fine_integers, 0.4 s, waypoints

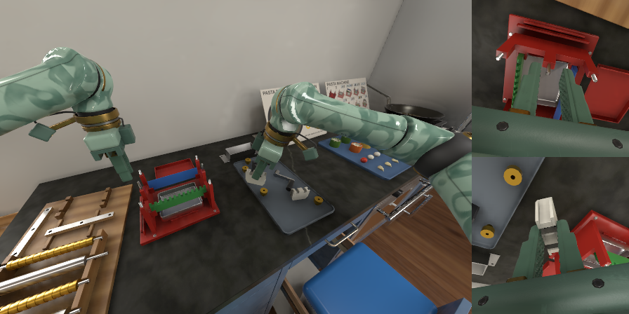R 496 -154 1055, 16 24 -96, -84 54 0, 16. L 519 181 1096, -4 -1 -100, 97 26 -4, 22. Base. Head -12 34. Camera 170 -19 1347, 81 -18 -57, -21 -98 0
49603,-15369,105523,-13855,25166,2011,1609,51913,18127,109643,-19004,-24718,513,2202,0,0,0,-2147,6003

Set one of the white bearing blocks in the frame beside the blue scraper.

55380,-5818,110198,-8029,27358,1055,0,51756,18333,109649,-18968,-24674,414,2202,-2,6,5,-2143,6003
